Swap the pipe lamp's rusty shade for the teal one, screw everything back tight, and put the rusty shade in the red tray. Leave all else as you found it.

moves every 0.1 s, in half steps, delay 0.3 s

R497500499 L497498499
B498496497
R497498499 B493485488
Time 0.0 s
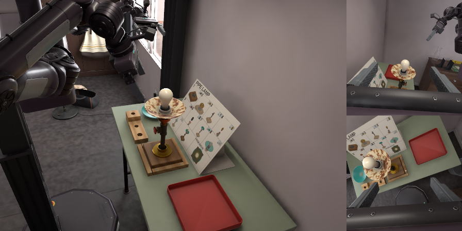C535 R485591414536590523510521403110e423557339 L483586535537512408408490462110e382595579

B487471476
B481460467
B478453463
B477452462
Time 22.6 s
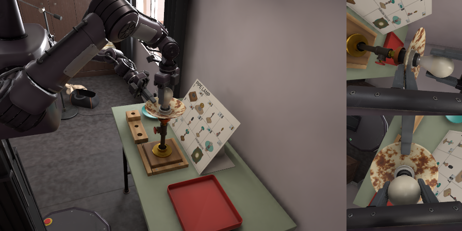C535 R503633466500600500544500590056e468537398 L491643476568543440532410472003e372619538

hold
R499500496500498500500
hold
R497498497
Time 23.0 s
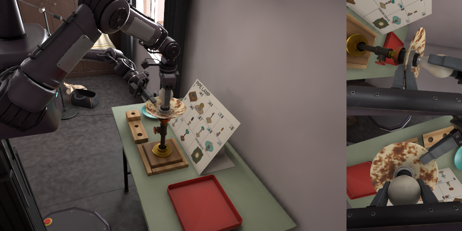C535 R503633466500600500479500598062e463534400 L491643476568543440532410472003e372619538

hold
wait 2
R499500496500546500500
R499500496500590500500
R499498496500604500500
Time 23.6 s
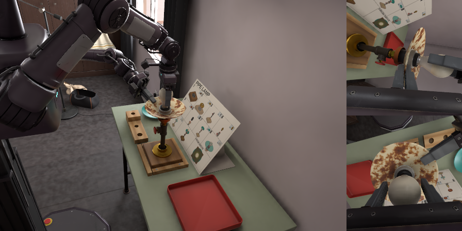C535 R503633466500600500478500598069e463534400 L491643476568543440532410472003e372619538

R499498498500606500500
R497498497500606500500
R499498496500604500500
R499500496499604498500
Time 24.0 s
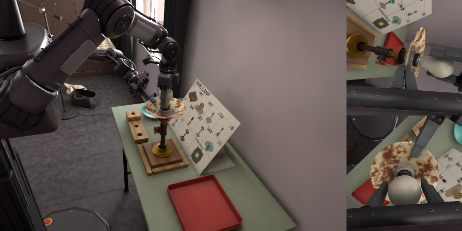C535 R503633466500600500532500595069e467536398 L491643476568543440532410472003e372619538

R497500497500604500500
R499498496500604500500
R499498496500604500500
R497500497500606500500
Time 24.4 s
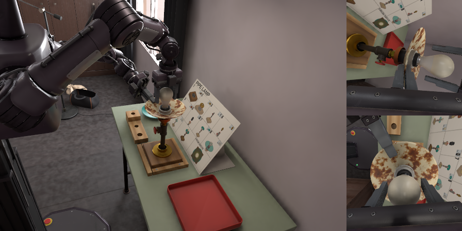C535 R503633466500600500591500542069e472541397 L491643476568543440532410472003e372619538

R497500497500606500500e508518506
R499498496499604498500e499504509
R499498496500604500500e499504509
R497498497500606500500e500506506
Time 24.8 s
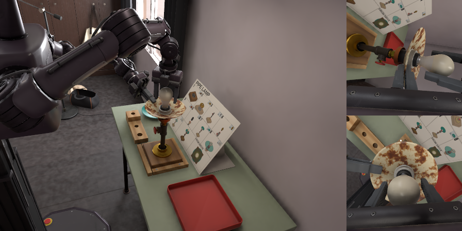C535 R503633466499600500593501462069e476547395 L491643476568543440532410472003e372619538

R497498497500606500500e498502507
R499500498500604500500e498500507
R499500496500604500500e500504506
R497498497500604500500e500504506
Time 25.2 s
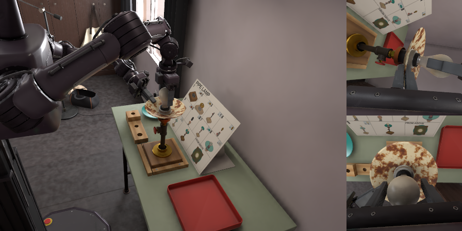C535 R503633465500600500536500407069e477548395 L491643476568543440532410472003e372619538

R497498497500606500500e496502508
R499498496500606500500e496500508
R499500496500604500500e500506506
R499500496500604500500e502506506
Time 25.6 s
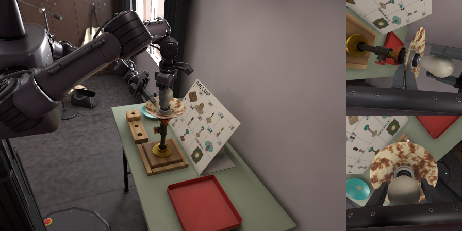C535 R503633466500600500457500410069e477548396 L491643476568543440532410472003e372619538

R497500497500606500500e500504506
R497498497500606500500e498502507
R499498496500606500500e498504507
R499498496500604500500e498502507
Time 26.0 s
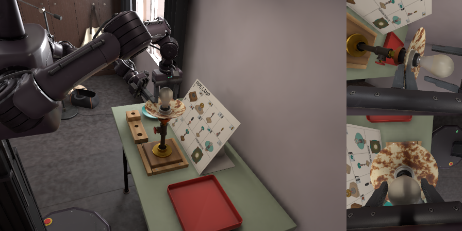C535 R503633466500600500405500469069e477548396 L491643476568543440532410472003e372619538

R497498497500604500481e500504506
R497498497500606500500e502506506
R499500496500598500500
R499500496500558500500
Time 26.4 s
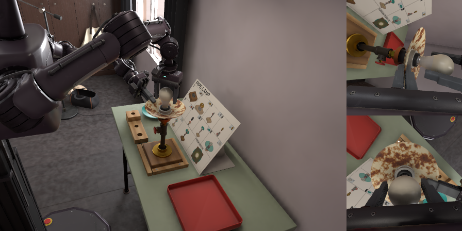C535 R503633466500600500412500548069e476548396 L491643476568543440532410472003e372619538

R499500496500520500500
hold
hold
hold
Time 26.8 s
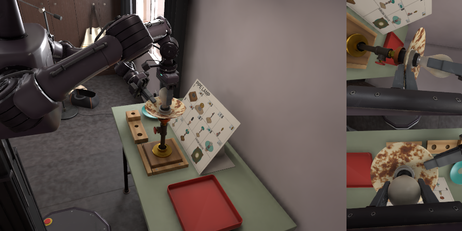C535 R503633466500600500460500592057e478550396 L491643476568543440532410472003e372619538

hold
R499498496500454500500
R499498496500410500500e482478508
R499498496502396499500
R499498496502394499500
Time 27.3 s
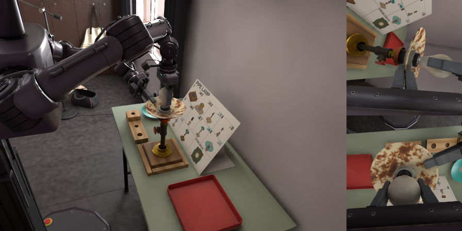C535 R503633466500600500457500590056e478550396 L491643476568543440532410472003e372619538

R499498496500394500500e478478511
R499498496500396500500
R499498496500396500500
R499498496500394500500
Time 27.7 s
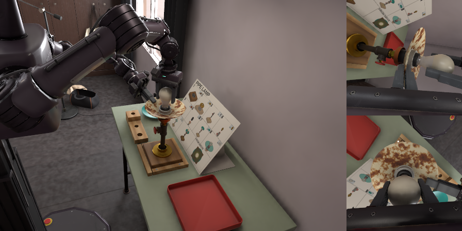C535 R503633466500600500405500532056e474545396 L491643476568543440532410472003e372619538

R499498496500394500500
R499498496500396500500e494498508
R499498496500396500500e502506506
R499498496500396500500e502506506
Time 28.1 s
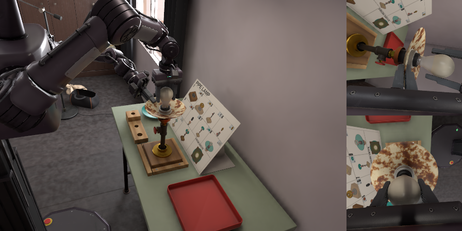C535 R503633466500600500412500453056e470539397 L491643476568543440532410472003e372619538

R498498494500394500500e500504506
R498498494500394500500e500504506
R499498496500394500500e502506506
R499498496500396500500e499504509
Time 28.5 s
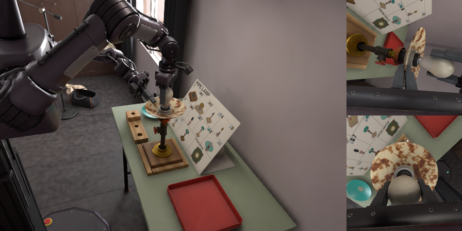C535 R503633466500600500473500404056e469539397 L491643476568543440532410472003e372619538

R499498496500396500500e499502509
R498498494500394500500e498502507
R498498494500394500500e498502507
R499498496500394500500e500504506
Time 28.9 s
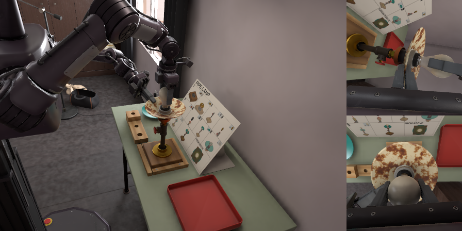C535 R503632466500600500552500414056e469538397 L491643476568543440532410472003e372619538

R499498496500396500500e502506506
R499498496500396500500e500504506
R499498496500394500500e499504504
R499498496500394500500e499502504
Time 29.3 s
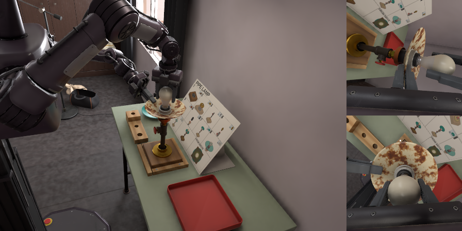C535 R503632466500600500599500489056e469538398 L491643476568543440532410472003e372619538

R499498496500396500500e499502504
R499498496500394500500e497502505
R499498496500394500500
R499498496501394502500
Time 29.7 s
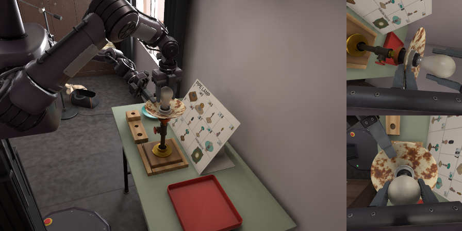C535 R503632466500600500582500557056e468538398 L491643476568543440532410472003e372619538

R499498496500396500500
R499498496500404500513
R499498496500440500500
R499498496500480500500
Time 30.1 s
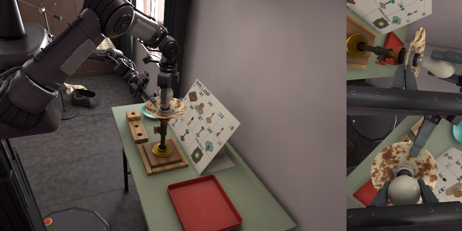C535 R503632466500600500515500599056e466536398 L491643476568543440532410472003e372619538

hold
hold
hold
hold
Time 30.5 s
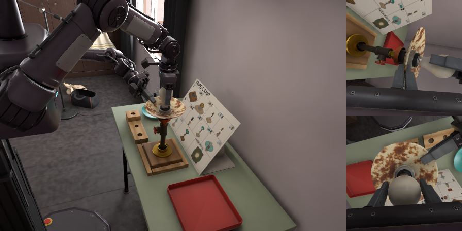C535 R503632466500600500478500598069e462533400 L491643476568543440532410472003e372619538

hold
R499500496500544500500
R499500496500590500500
R499500496500604500500
R499498496500604500500
R497498497500604500500
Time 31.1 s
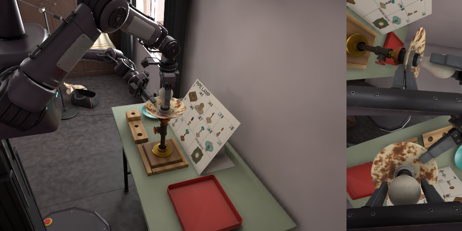C535 R503632466500600500492500600069e463534399 L491643476568543440532410472003e372619538

R499498496499606498500
R499498496500606500500
R497500497500604500500
R499500496500604500500
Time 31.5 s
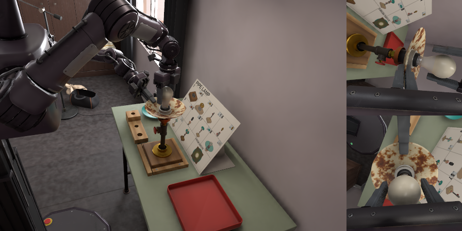C535 R503632466499600500567500574069e469538397 L491643476568543440532410472003e372619538

R497500497500604500500
R499498496500604500500
R499498496500604500500e508518506
R497498497499606498500e501506508
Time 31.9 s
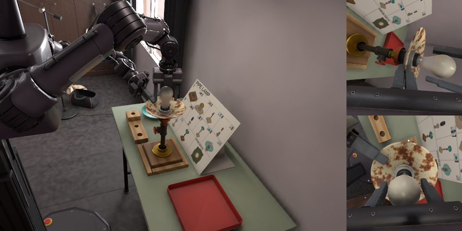C535 R503632466499600500600501502069e474544396 L491643476568543440532410472003e372619538

R497498497499606498500e499504509
R497500497500604500500e499504509
R499500496500604500500e498502507
R499498498500604500500e496500508
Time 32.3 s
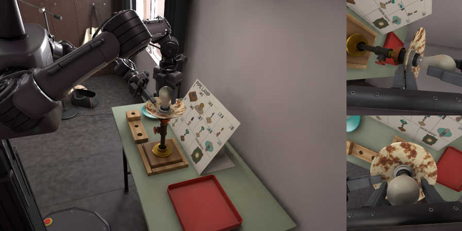C535 R503632465500600500570500429069e476547395 L491643476568543440532410472003e372619538

R497498497500606500500e498502507
R497500497500606500500e499504504
R499500496500604500500e499506504
R499498496500604500500e500506506
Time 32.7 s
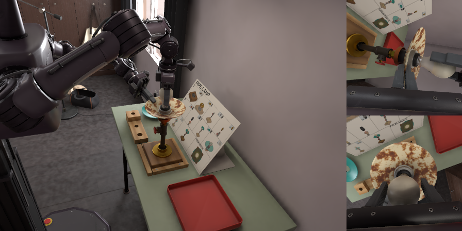C535 R503632466500600500497500400069e476547396 L491643476568543440532410472003e372619538

R499498496500606500500e500504506
R499500496500606500500e498502507
R497500497500604500500e498500507
R497498497500604500500e500502506
